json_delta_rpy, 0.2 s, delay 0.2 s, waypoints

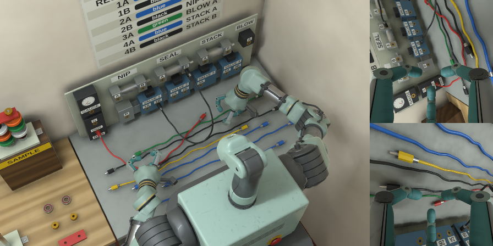R 516 -281 56, 7 35 -94, 18 92 35, 42, tips 0 -29 133, 25 15 132, -25 14 133. L 454 79 140, 82 -37 -43, -51 -14 -85, 41, tips 0 29 133, 24 -14 133, -25 -14 132. Base. Camera -333 335 1761, 45 -23 -86, -47 -88 -1

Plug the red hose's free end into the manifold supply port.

{"right": {"position": {"x": 62.8, "y": 46.0, "z": -8.0}, "rotation": {"roll": -10.4, "pitch": 3.6, "yaw": 6.0}, "thumb": {"thumb_x": 0.0, "thumb_y": -0.4, "thumb_z": 0.1}, "index": {"index_x": 0.1, "index_y": 0.2, "index_z": 0.2}, "middle": {"middle_x": -0.7, "middle_y": 0.5, "middle_z": -0.3}}, "left": {"position": {"x": -0.4, "y": 0.3, "z": -0.1}, "rotation": {"roll": -0.1, "pitch": 0.0, "yaw": 0.3}, "thumb": {"thumb_x": 0.0, "thumb_y": 0.2, "thumb_z": 0.6}, "index": {"index_x": 0.2, "index_y": -0.8, "index_z": 0.2}, "middle": {"middle_x": -0.5, "middle_y": -0.5, "middle_z": 0.0}}, "base": {"forward": 0.0, "left": -0.6, "turn_left": 0.0}}
